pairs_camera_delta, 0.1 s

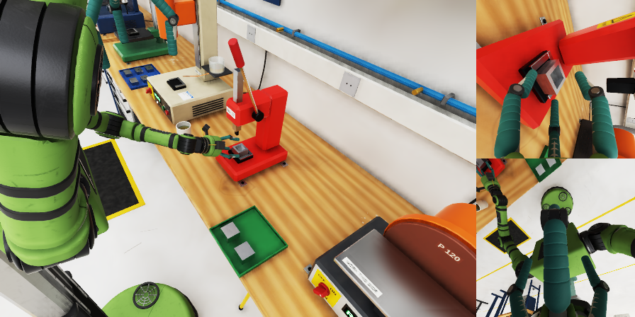R -159 -161 408, -3 73 68, 54 58 -61, 102. L -18 -45 1117, 74 3 67, 34 -88 -33, 67. Camera 841, 3 -74 -68

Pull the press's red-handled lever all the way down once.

R: position x=+0 y=+0 z=+0 grip=+1 | L: position x=-34 y=-4 z=-41 rotation rx=-3.6 ry=+4.0 rz=-1.1
